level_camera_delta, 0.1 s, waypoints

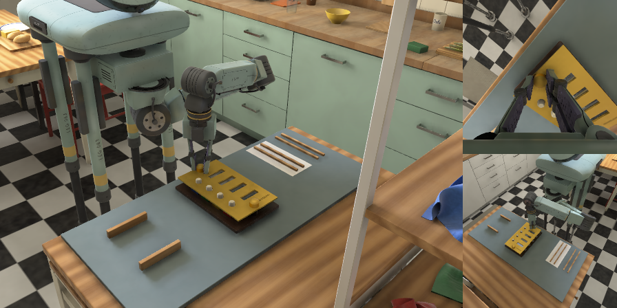R -76 695 1069, 0 100 1, 100 1 -8, 23. Base. Camera 770, 1 53 85, 100 -1 0

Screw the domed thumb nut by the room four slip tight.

R501499500500499500510 B500500500
